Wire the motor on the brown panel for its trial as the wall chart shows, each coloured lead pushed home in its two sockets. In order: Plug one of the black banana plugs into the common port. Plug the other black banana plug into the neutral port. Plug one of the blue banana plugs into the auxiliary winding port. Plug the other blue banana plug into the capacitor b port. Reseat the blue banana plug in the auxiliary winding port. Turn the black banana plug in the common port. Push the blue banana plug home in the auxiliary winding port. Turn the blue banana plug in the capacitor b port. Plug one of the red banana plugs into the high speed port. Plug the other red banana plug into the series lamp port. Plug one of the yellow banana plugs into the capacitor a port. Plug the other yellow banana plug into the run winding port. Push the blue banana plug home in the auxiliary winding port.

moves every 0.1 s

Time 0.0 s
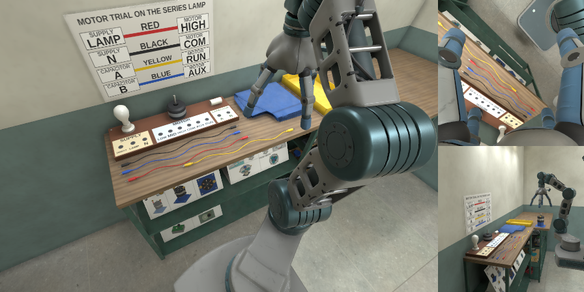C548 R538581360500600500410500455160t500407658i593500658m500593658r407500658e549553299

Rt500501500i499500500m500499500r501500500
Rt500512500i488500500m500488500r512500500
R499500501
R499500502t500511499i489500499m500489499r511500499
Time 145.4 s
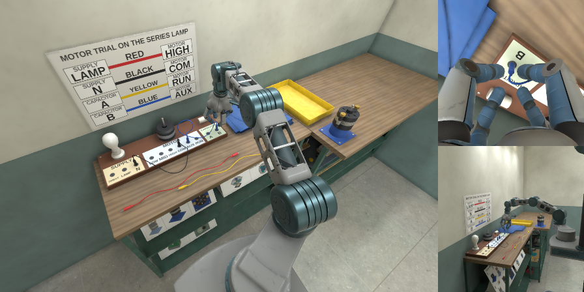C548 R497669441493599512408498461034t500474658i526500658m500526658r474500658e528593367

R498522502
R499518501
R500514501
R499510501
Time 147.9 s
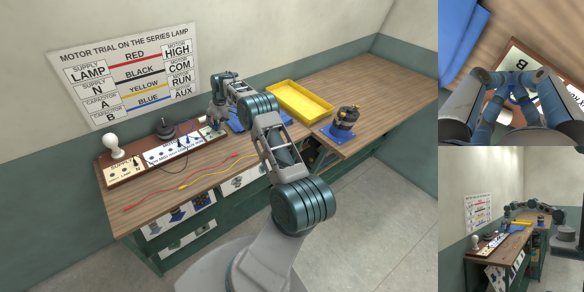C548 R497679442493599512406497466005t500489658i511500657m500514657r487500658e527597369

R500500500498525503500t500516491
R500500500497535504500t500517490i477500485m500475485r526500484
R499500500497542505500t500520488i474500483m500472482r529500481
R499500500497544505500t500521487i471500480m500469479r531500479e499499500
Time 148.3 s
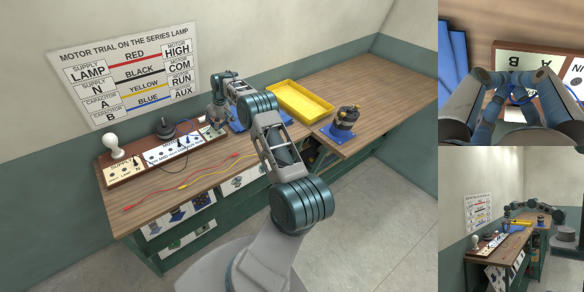C548 R497678442493599512402491519005t500490658i511500657m500513657r487500658e526596369

R499501500497544505500t500522486i470500479m500468478r532500477
R500501500497544506500
R500501500497544506500
R500501500497544506500e501500501
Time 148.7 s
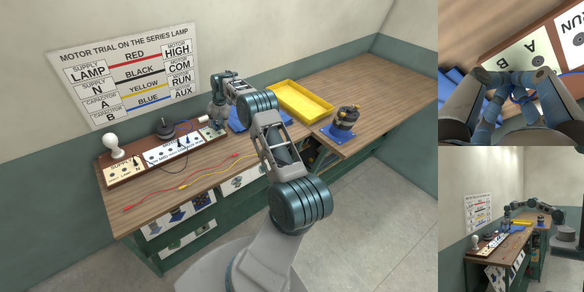C548 R497679442493599512434486574004t500490657i511500657m500513657r488500657e526595369

R499501501497544506500
R500502500497544506500
R500502501497541505500
R500502501497534504500
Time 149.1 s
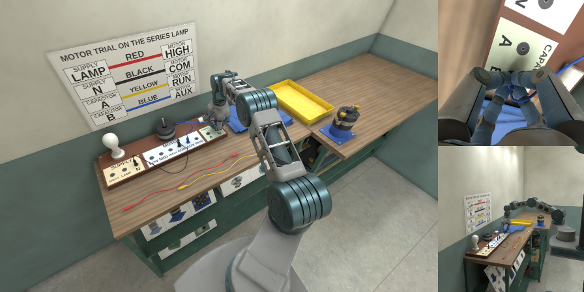C548 R496679442493599512490488599004t500490657i511500657m500513657r488500657e526595370

R500502501498523503500
hold
R500502500500503501500
hold
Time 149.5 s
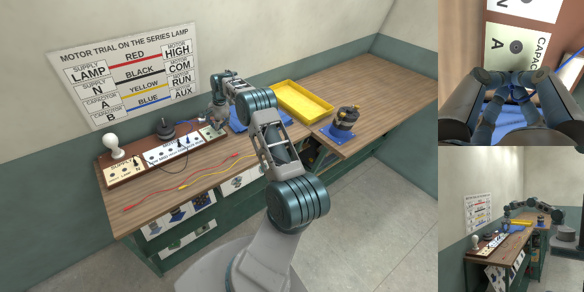C548 R496679442493599511505489599004t500490657i511500657m500513657r488500657e525594370

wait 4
R500501501
R500500501t500516491i476500485m500475484r524500485
Rt500506497i492500495m500491495r509500495
Rt500499500i501500500m500501500r499500500
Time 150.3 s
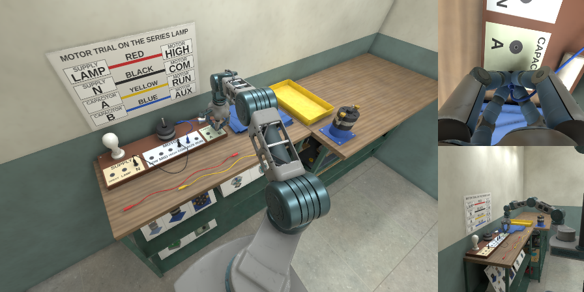C548 R496679442493599511505489599005t500489658i512500657m500514658r487500657e525594370

Rt500497500i503500500m500503500r497500500
Rt500495500i504500500m500505500r495500500
Rt500492499i507500499m500506499r493500499
Ri505500500m500503500r496500500
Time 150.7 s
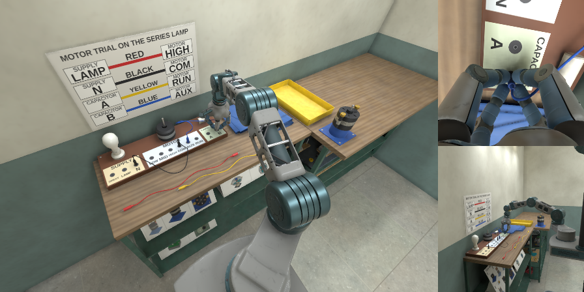C548 R496679442493599511505489599016t500484657i517500657m500519658r482500657e525594370

Rt500497500i503500500
hold
Rm500499500
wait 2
R501489498t500497500i503500500m500503500r498500500
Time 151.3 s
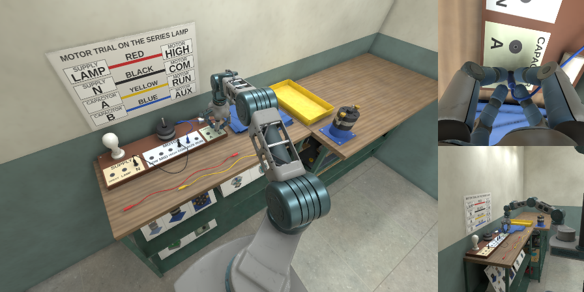C548 R497679442493599511505489599020t500480657i520500657m500519658r480500657e525594370

R502477496501499500500m500503500e505490492
R504464493t500498500r498500500
R507457489500500500500
R512455481499502499500
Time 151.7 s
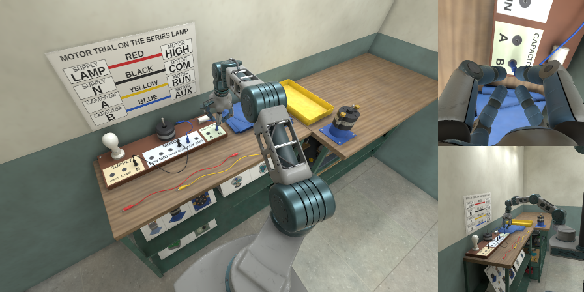C548 R499663438493599512505488599025t500478657i522500657m500522658r478500657e528587365

R518458471498503497500
R525470461498504496500
R529485455498505496500
R531503453498506495500e519482462
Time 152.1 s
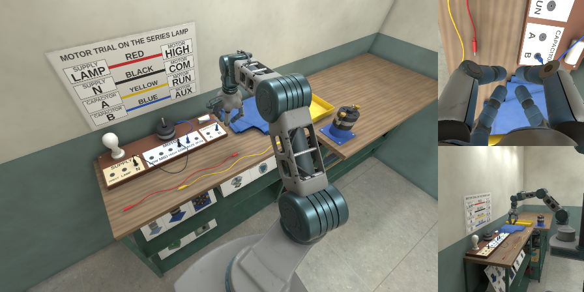C548 R510652422498599512510489599025t500478657i522500657m500522658r478500657e535574351

R529517455497506495500
R523529463497506494500
R516533474497506494500
R509531486498505495500
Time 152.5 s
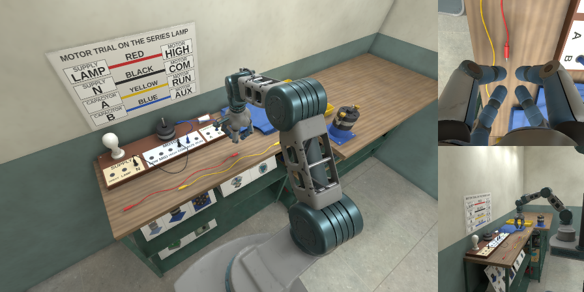C548 R519664408507599508518491598025t500478657i522500657m500522658r478500658e539571342

R504525494498504496500
R501514498
R500505499
hold
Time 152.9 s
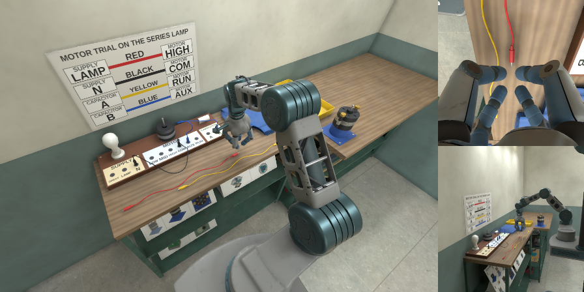C548 R520669407510599506521492597025t500478657i522500657m500522658r478500658e538573344

hold
R497508500500501499500e497506500
R495516498e495509502
R494522497e495509503
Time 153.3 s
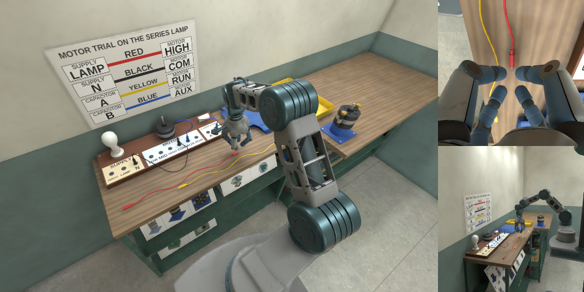C548 R519672407511599506521491597025t500478657i522500657m500522658r478500658e537573344

R493523497e495509504
R493524497
R494522497
R496518498
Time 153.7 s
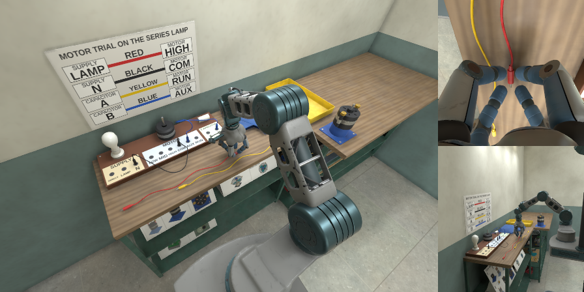C548 R516682405511599506521492597025t500478657i522500657m500522658r478500658e534578346

R499513499
R500508500
R501505500
hold
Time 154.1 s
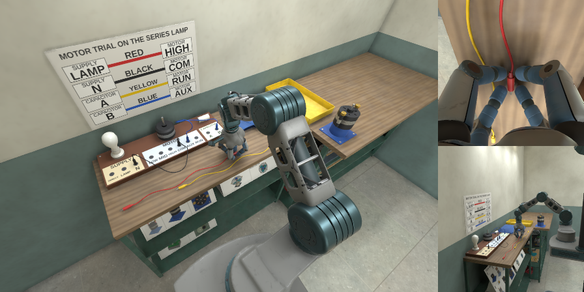C548 R516686405511599506521491597025t500478657i522500657m500522658r478500658e533580348

hold
R500500500
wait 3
Rt500505500i495500500m500495500r505500500
hold
Rt500505500m500495500r505500500
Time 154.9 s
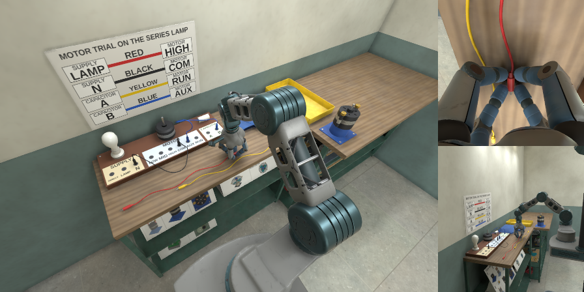C548 R516686405511599506521491597019t500481658i519500657m500519658r481500658e533580348

Rt500505500i495500500m500494500r505500500
Rt500505500i495500500m500494500r505500500
Rt500505500i495500500m500494500r505500500
Rt500501500i499500500m500498499r502500500
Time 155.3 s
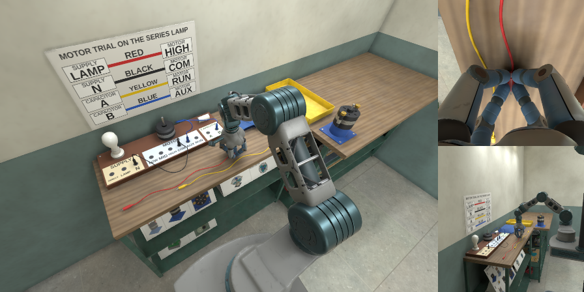C548 R516685405511599506521491597010t500486658i515500658m500515659r485500658e533580348

Rt500504497i494500496m500492495r507500496
Rt500506496i492500495m500490494r509500495
hold
R500501500
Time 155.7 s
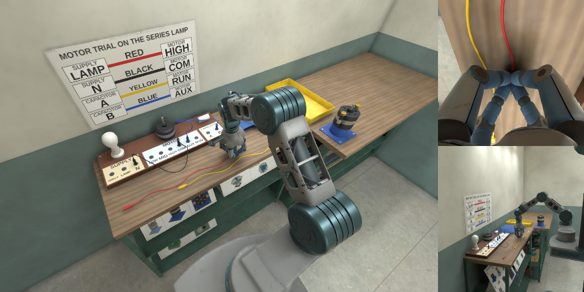C548 R516685405511599506521491597006t500488656i512500656m500513657r487500657e533580348

R500502500t500504498i494500497m500491495r509500495
Rt500505498i493500497m500489495r510500495
R500503500t500505497i492500496m500488494r511500494
Rt500506497i491500495m500487493r512500493
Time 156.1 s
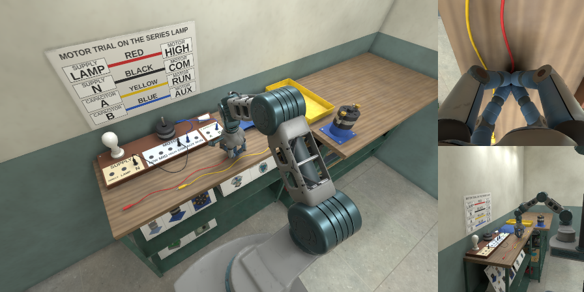C548 R516686406511599507521491597005t500489656i511500655m500513657r487500657e533580348

Ri490500494m500486492r513500492
Rt500507497i489500494m500485492r514500492
hold
hold
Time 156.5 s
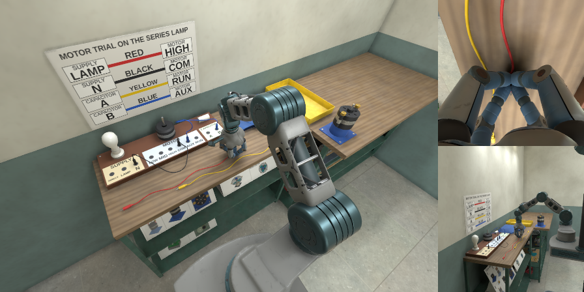C548 R516686406511599507521491597004t500490656i511500655m500513657r487500657e533580348

R500498500t500509495i486500492m500481489r518500490
R499494500500498500500i484500491m500480488r519500489
R498489500499489500500t500510494i484500490m500479487r520500488
R496487499498478499500i483500490m500478487r521500487
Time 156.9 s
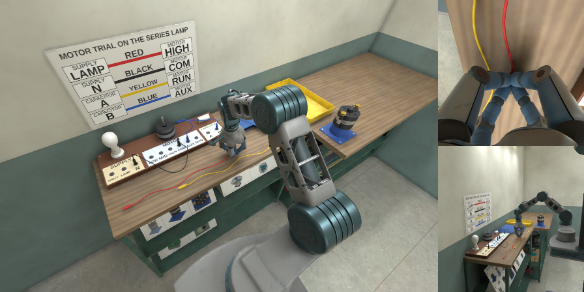C548 R515683405510599507511492599003t500491655i510500655m500513657r487500657e533578347

R495486498496464498500t500511494i482500489m500477486r522500486
R492486497495453497500t500511493i481500488m500476484r524500485
R490486497494448496500e497494494
R489487497494447496500e496495495
